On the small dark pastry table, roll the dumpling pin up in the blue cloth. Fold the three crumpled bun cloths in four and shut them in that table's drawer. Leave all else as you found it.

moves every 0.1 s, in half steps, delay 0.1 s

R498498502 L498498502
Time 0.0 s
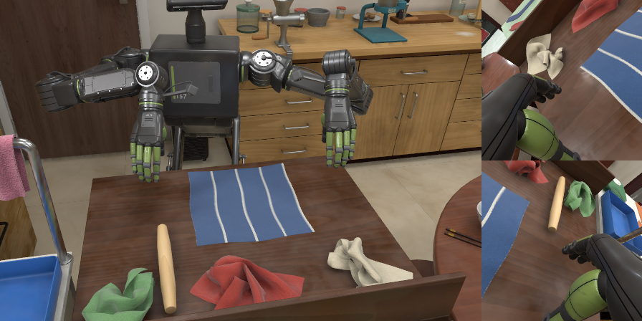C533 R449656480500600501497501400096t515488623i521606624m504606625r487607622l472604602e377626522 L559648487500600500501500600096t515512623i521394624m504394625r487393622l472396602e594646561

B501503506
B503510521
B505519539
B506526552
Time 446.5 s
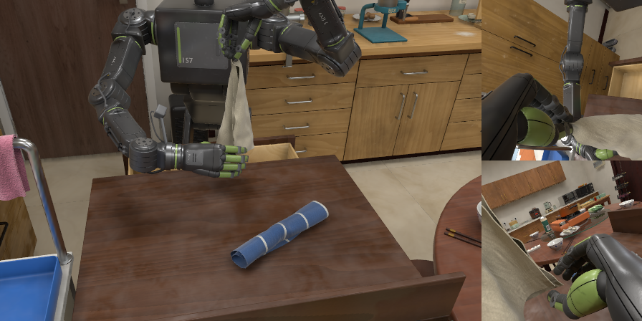C533 R500642472572536559569469434022t515528624i521565625m504565625r488566622l472568609e412631524 L498585489470593479582514445000t514462625i521449626m504453626r487453622l472451610e565596519

R500498504t500504500i500495500m500496500r500495500l500495500
hold
R502500506t500504500i500494500m500495500r500495500l500494500
Rt500504500i500494500m500495500r500495500l500494500
Rt500504500i500494500m500495500r500495500l500494500
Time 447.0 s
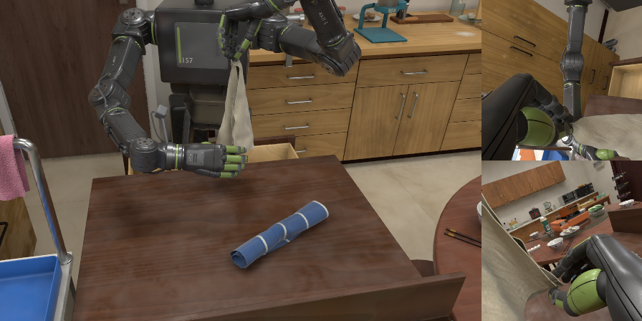C533 R500642472572536559569469434013t515532624i521559626m504561625r488561622l472562609e412631524 L498585489470593479582514445000t514462625i521449626m504453626r487453622l472451610e565596519

Rt500504500i500494500m500495500r500495500l500494500
Rt500504500i500494500m500495500r500495500l500494500
Rt500504500m500495500r500495500
Rt500504500i500494498m500495500r500495500l500494500
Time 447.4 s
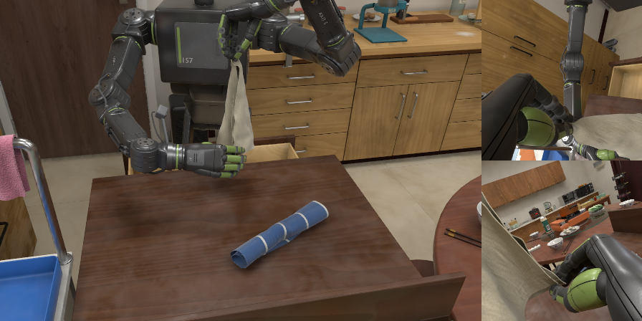C533 R500642472572536559569469434001t515537624i521552626m504554625r488554622l472555609e412631524 L498585489470593479582514445000t514462625i521449626m504453626r487453622l472451610e565596519

Rt500505500m500495500r500495500l500495500
Rt500506500m500495500r500495500
Rt500507500m500496500
Rt500508499
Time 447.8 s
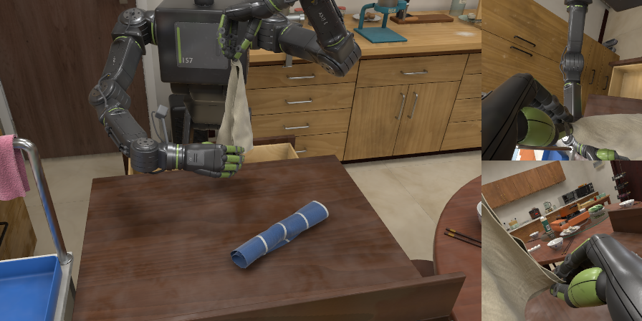C533 R500642472572536559569469434000t515539626i522551626m504548626r488548622l472549610e412631524 L498585489470593479582514445000t514462625i521449626m504453626r487453622l472451610e565596519

Rt501508497i499496499
Rt502512496i499493498m501497499
Rt502514495i498492497m501496498
hold
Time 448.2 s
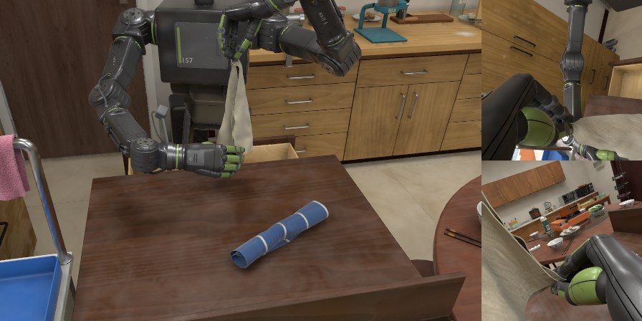C533 R500642472572536559569469434000t514540625i522552626m504547626r488547622l472549609e412631524 L498585489470593479582514445000t514462625i521449626m504453626r487453622l472451610e565596519

hold
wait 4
R492498503500502500500 L496498500
R484496499498506502500 L496498496500498502500
R472496496496508504500 L493498490
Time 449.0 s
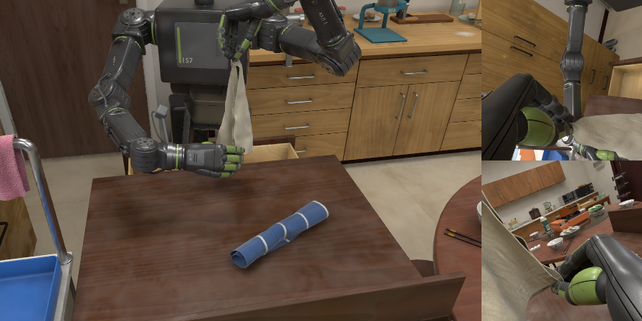C533 R500642472573536559569469434000t514541625i521552626m504547626r488547622l472549609e412632524 L498585489470593479582514445000t514462625i521449626m504453626r487453622l472451610e565596519

R466494497496510506500 L491498487500498502500
R460494495497510508500 L489498485500498504500
R455492493495512508500 L489498483500496504500
R455490493495514508500 L490498481500496504500
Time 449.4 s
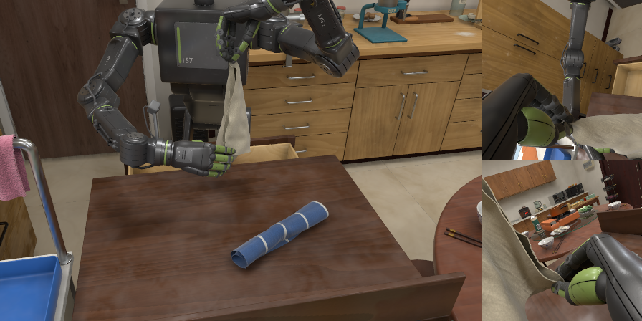C533 R493642471575541553565471430000t514541625i521552626m504547626r488547622l472549609e403632526 L496585486469593479583516446000t514462625i521449626m504453626r487453622l472451610e563596518

R456488495495512508500 L490498481500496504500
R455488493495512508500 L489498483500496504500
R457488493495512508500 L491498483500496504500
R458488495495512508500 L491498483
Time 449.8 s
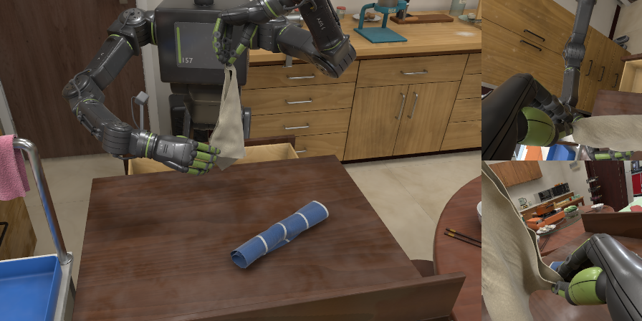C533 R484640468576548544560472425000t514541625i521552626m504547626r488547622l472549609e392630528 L494585481466592479584519449000t514462625i521449626m504453626r487453622l472451610e561596517

R458486495495512508500e457474511 L491498483500496504500
R458486495495514510500e459474511 L489500483
R460484495495514510500e461474513 L490500481498496504500
R460486497495512510500 L490500481498496504500
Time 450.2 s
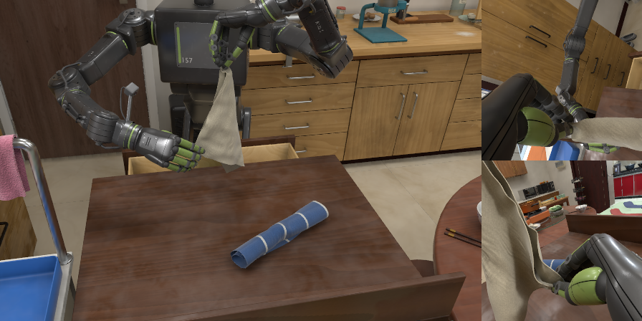C533 R475638466577555534555473421000t514541625i521552626m504547626r488547622l472549609e383625531 L492585477464591479584521451000t514462625i521449626m504453626r487453622l472451610e559596516

R460484495497512510500 L491500483500496504500
R461482495497514510500 L491502483500498504500
R461480495497514510500 L493502483500498504500
R460478495497512512500 L493502483500496504500
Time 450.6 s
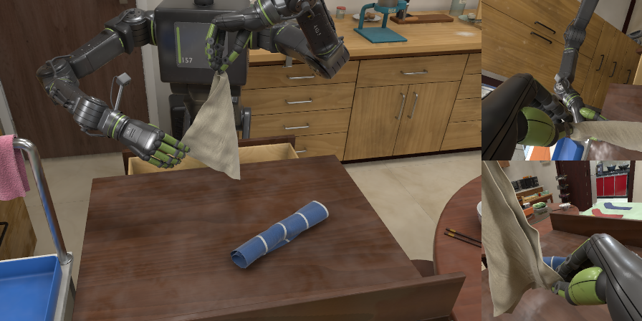C533 R466635465575561525548475416000t514541625i521552626m504547626r488547622l472549609e375619534 L490586472462590478585524453000t514462625i521449626m504453626r487453622l472451610e556596515

R460478497497512512500 L491502485500496504500
R462476497495514510500 L491506485
R464476497495514510500 L493508485500496502500
R463474495497514512500 L493510485500496504500
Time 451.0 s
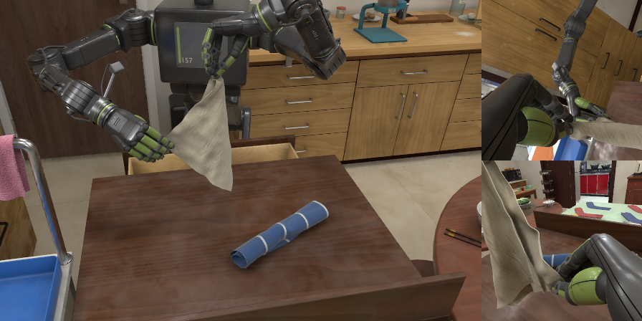C533 R458631463572568516542476412000t514541625i521553626m504547626r488547622l472549609e369613537 L488587468460589477585527455000t514462625i521449626m504453626r487453622l472451610e554596514

R463474495497514512500e479458516 L495510484
R464476497497514512500 L495512484500498504500
R466476497497514512500 L493512487500496504500
R466476497499514514500 L493514486
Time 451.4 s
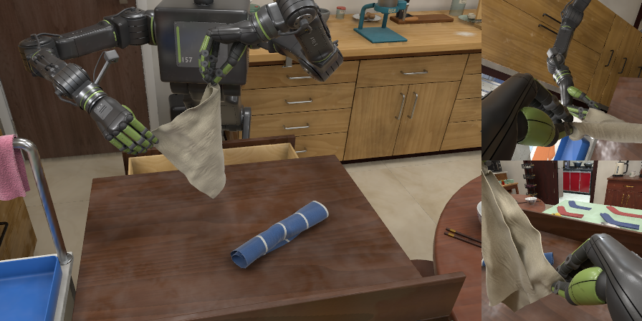C533 R450627461567574507535477409000t514541625i521553626m504547626r488547622l472549609e364604541 L487589464459588477585529457000t514462625i521449626m504453625r487453622l472451610e553598514

R463472495499516516500 L495514486498498502500
R463472495499516516500i500491497 L495514486498496504500
R466474497499516516500 L495512488500496504500
R467472494499518514500 L495512488
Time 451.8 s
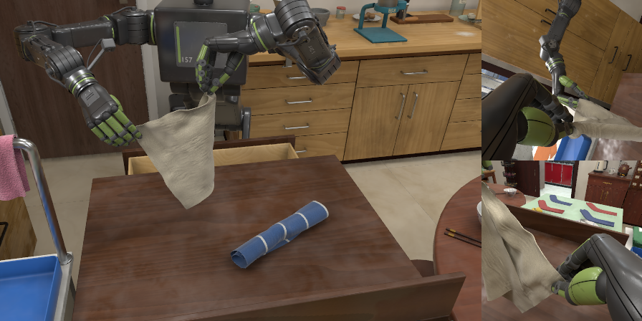C533 R441622460559581499526480406000t514542625i521553626m504546625r488547622l472549609e361597544 L485593460457587476586531459000t514462625i521449626m504453625r487453622l472451610e552600513

R469472494497518514500 L493514488500498502500
R474474496497516516500 L493514488500498504500
R476474498499516516500e504462506 L495514486500498504500
R480474498501516516500 L495514486500496502500
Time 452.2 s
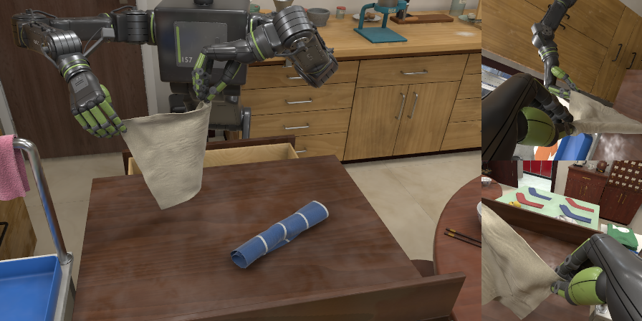C533 R434617458549587491516481403000t515541625i522553626m504546625r488547622l472549609e360590546 L483596457456586476586533460000t514462625i521449626m504453625r487453622l472451610e550601513

R482472495501516516500 L495514488500496502500
R484474495501516516500 L495514490498498502500e498502498
R484474495501516516500 L495516488498498502500
R486476495503516516500 L497516488500498504500
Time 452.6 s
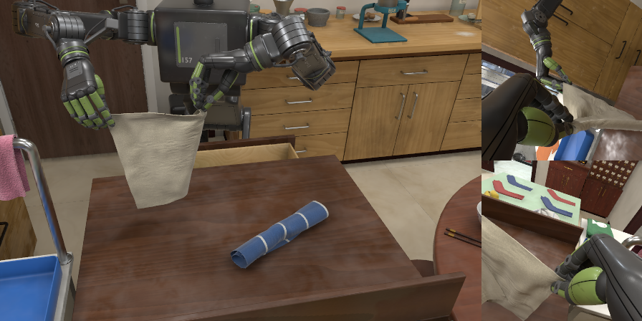C533 R429612457538592487507484402000t515542625i522553626m504546625r488547622l472549609e362582546 L482600454455585475586535462000t514462625i521449626m504453625r487453622l472451610e549603512

R488476495503516514500 L495516490500498504500
R490476495501514514500 L495514490500498502500
R494480496501512514500 L495512492500498502500
R496484498501510510500 L498508494
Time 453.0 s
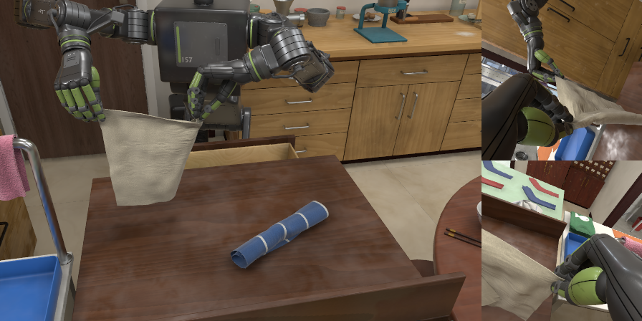C533 R426607455526595485497486401000t515542625i522553626m504546625r488547622l472549609e365577545 L481603451453585474586536463000t514461625i521449626m504453625r487453622l472451610e548604512

R498488498500508506500 L500504496
R498492500500504504500 L500502500500498500500
hold
hold
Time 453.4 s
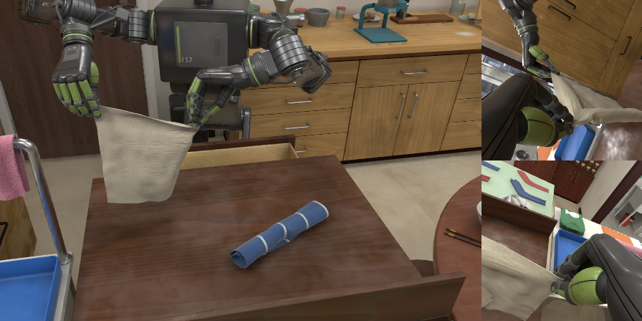C533 R425605454520597485492486401000t515542625i522553626m504546625r488547622l472549609e368574544 L480605450453584474586537464000t514461625i521449626m504453625r487453622l472451610e547605512

hold
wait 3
R502498502 L504498504
hold
hold
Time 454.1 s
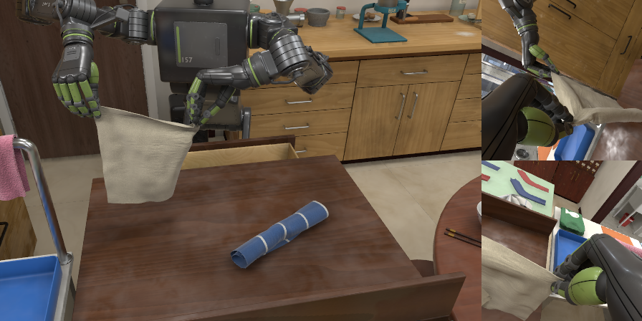C533 R425605454520597485492486401000t515542625i522553626m504546625r488547622l472549609e368574544 L481605450453584474586537465000t514461625i521449626m504453625r487453622l472451610e547605512

R502498504
hold
hold
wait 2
L500498502500500504500
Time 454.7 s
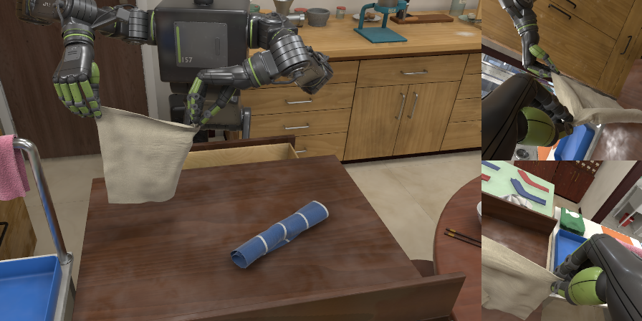C533 R425606454520597485492486401000t515542625i522553626m504546625r488547622l472549609e368574544 L481605450453584474586537465000t514461625i521449626m504453625r487453622l472451610e547605512

L502498502501500510500
L504500504503498516500
L506498504506498520500
L506500502506498522500
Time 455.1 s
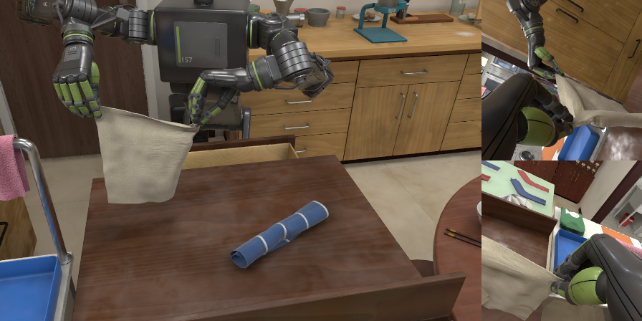C533 R425605454520597485492486401000t515542625i522553626m504546625r488547622l472549609e368574544 L481605450446581475583545466000t514461625i521449626m504453625r487453622l472451610e548608513

L506500502506496524500
L506502502506496526500
L506500502506498526500
L504500502506498526500
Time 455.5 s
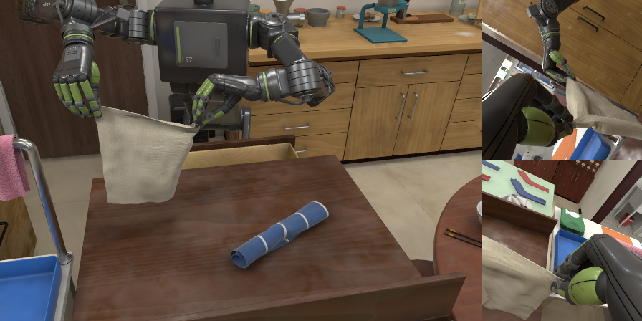C533 R425605454520597485492486401000t515542625i522553626m504546625r488547622l472549609e368574544 L481605450433571477574560470000t514461625i521449626m504453625r487453622l472451610e551615514

L504502502506496526500
L504502502506496526500
L504502504506498526500e505532510
L502502504506498526500
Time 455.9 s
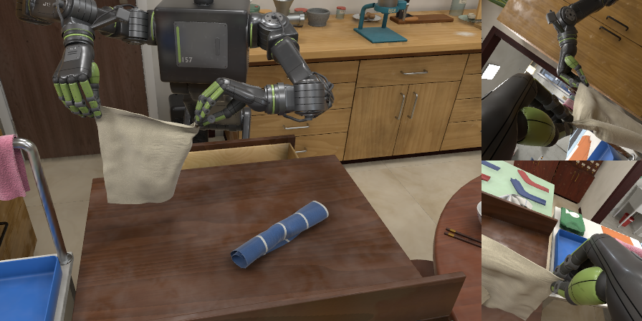C533 R425605454520597485492486401000t515542625i522553626m504546625r488547622l472549609e368574544 L482605450421558479562575475000t514461625i521449626m504454625r487453622l472451610e551623516

L504502502508496523500
L504500502506496526500
L504502502506498526500
L502502502506498524500
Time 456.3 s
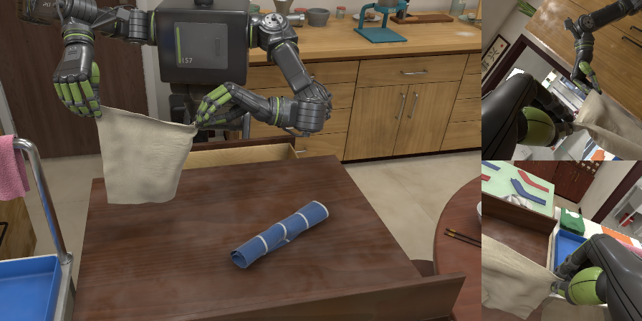C533 R425605454520597485492486401000t515542625i522553626m504546625r488547622l472549609e368574544 L482606450412543479547586480000t514461625i521449626m504454625r487453622l472451610e552630518

L502500502506498520500
L502500504503498516500
L502500504503498512500
hold
